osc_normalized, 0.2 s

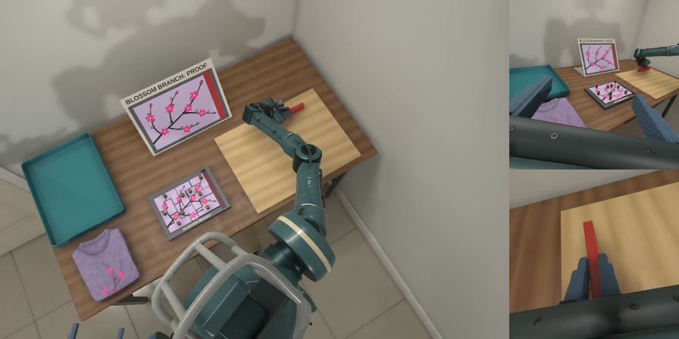R 475 -617 55, -18 -77 -61, -98 22 1, 14. L 261 326 287, 67 -74 -8, -74 -66 -11, 110. Base. Camera 37 -42 1349, 25 -23 -94, -67 -74 0

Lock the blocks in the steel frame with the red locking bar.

[-0.006, 0.029, 0.175, 0.004, -0.003, 0.036, 1.00, 0.000, 0.000, 0.000, 0.000, 0.000, 0.000, -1.00, 0.000, 0.000, 0.000]
